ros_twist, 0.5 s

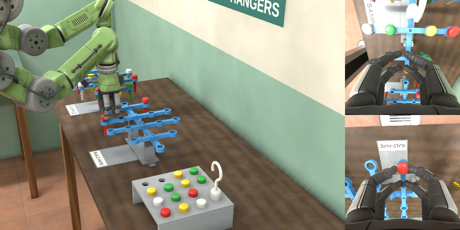R 399 20 964, 0 0 -100, -1 100 0, 20, tips 18 -17 147, 18 19 146, -18 9 144, -18 -7 143. L 471 329 1010, -1 0 -100, 100 1 -1, 3, tips 18 9 147, 18 -9 147, -18 -10 147, -18 10 147. Base. Camera 76 -1335 1584, 34 84 -41, 93 -38 0

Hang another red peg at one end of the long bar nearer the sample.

right_twist: {linear: {x: 0.000, y: 0.000, z: -0.002}, angular: {x: 0.00, y: 0.00, z: 0.00}}
right_gripper: {position: 0.026}
right_thumb: {thumb_x: 0.000, thumb_y: -0.019, thumb_z: 0.006}
right_index: {index_x: 0.000, index_y: 0.025, index_z: 0.006}
right_middle: {middle_x: 0.000, middle_y: 0.004, middle_z: 0.000}
right_ring: {ring_x: 0.000, ring_y: -0.007, ring_z: 0.000}
left_twist: {linear: {x: 0.000, y: 0.000, z: 0.000}, angular: {x: 0.00, y: 0.00, z: 0.00}}
left_gripper: {position: 0.003}
left_thumb: {thumb_x: 0.000, thumb_y: 0.000, thumb_z: 0.000}
left_index: {index_x: 0.000, index_y: 0.000, index_z: 0.000}
left_middle: {middle_x: 0.000, middle_y: 0.000, middle_z: 0.000}
left_ring: {ring_x: 0.000, ring_y: 0.000, ring_z: 0.000}
cmd_vel: {linear: {x: 0.000, y: 0.000}, angular: {z: 0.000}}
